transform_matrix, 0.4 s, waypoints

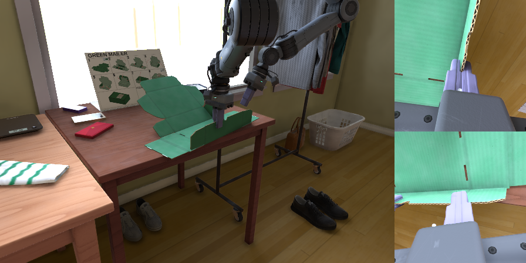R 128 -76 104, 28 32 -90, -13 -92 -37, 0. L 147 114 63, 1 1 -100, -99 16 -1, 3. Base. Camera -309 948 429, 51 -77 -39, -83 -55 1
right matrix: 0.950 -0.134 0.281 0.128 -0.224 -0.921 0.320 -0.076 0.216 -0.367 -0.905 0.104; gripper: 0.000
left matrix: -0.156 -0.988 0.011 0.147 -0.988 0.156 0.005 0.114 -0.007 -0.010 -1.000 0.063; gripper: 0.003
base: 0.000 0.000 0.000

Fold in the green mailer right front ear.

right matrix: 0.963 -0.053 0.264 0.086 -0.138 -0.939 0.315 -0.164 0.231 -0.339 -0.912 0.102
left matrix: -0.070 -0.998 0.005 0.124 -0.998 0.070 -0.003 0.067 0.003 -0.005 -1.000 0.062; gripper: 0.000
base: 0.001 0.000 0.000
